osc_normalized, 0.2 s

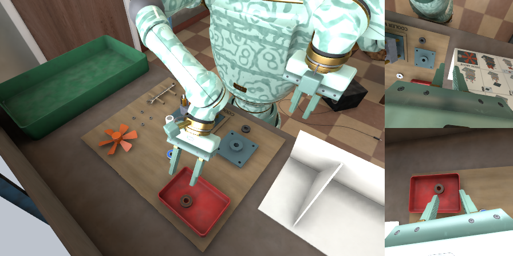R 602 117 886, 55 10 -83, 18 -98 0, 50. L 354 261 1010, 1 0 -100, -1 100 0, 21. Base. Camera 777 320 1375, -47 -44 -76, -66 75 -3

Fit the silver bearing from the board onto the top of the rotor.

[-0.086, -0.172, -0.006, -0.045, 0.284, -0.001, 0.10, 0.000, 0.000, 0.000, 0.000, 0.000, 0.000, 0.62, 0.000, 0.000, 0.000]
